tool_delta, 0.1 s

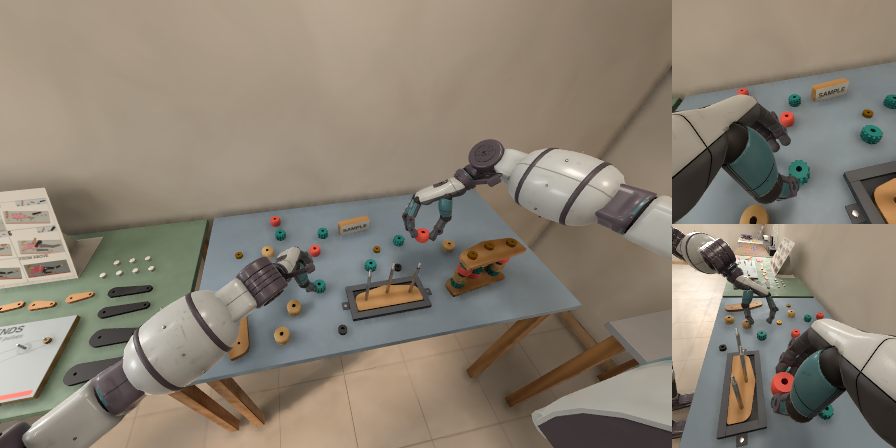R 254 554 535, -12 91 -39, -96 1 30, 32, tips 22 32 153, 34 84 154, 9 85 155. L -79 669 459, 41 90 12, 28 1 -96, 50, tips 21 -23 153, 34 -93 155, 9 -94 154. Camera 1527, 0 70 72, 100 0 0

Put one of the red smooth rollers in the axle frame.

R560531500504501489486t502520495i499491498m500489496 L500500500500500500501t500501500i500500500m500500500
